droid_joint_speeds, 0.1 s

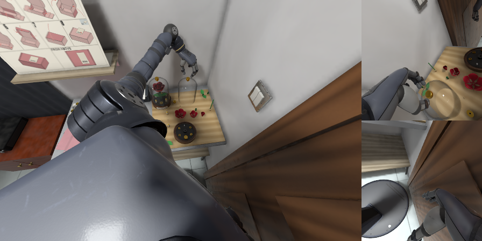R joints -46 5 -9 126 0 -68 3, 153 -164 807, -43 0 -90, 89 15 -43, 96, tips 15 -12 123, 21 106 124, 4 106 125, -13 107 122, -28 104 102. L joints 29 50 3 69 78 -96 -70, 511 493 1045, 0 0 -100, -52 85 1, 34, tips 15 -23 124, 24 -71 125, 7 -71 126, -10 -40 66, -21 -39 59. Torso joints 842. Base. Head 51 60. Camera 92 52 1536, 31 38 -87, 77 -63 0

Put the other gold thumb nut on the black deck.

[0.00, 0.00, 0.00, 0.00, 0.00, 0.00, 0.00, 0.00, 0.000, 0.000, 0.000, 0.000, 0.000, 0.000, 0.000, 0.000, 0.000, 0.000, 0.000, 0.000, 0.000, 0.000, 0.000, -0.08, -0.04, 0.00, -0.07, -0.02, 0.10, -0.10, 0.65, 0.000, 0.000, 0.000, 0.000, 0.000, 0.000, 0.000, 0.000, 0.000, 0.000, 0.000, 0.000, 0.000, 0.000, 0.000, 0.000, 0.000, 0.000, 0.00, 0.00, 0.00]
